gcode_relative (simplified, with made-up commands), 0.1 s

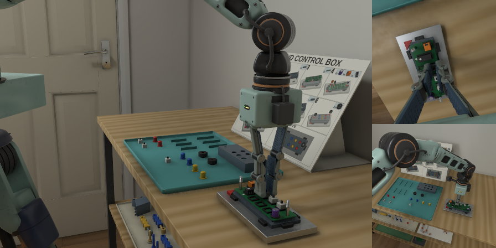R 658 43 52, 0 0 -100, 79 61 0, 11. Base. Camera 708 -655 338, -28 93 -24, 96 29 0

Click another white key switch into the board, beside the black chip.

G91 G1 X0.0 Y0.0 Z4.0 A0.0 B-0.2 C0.0 S21.0
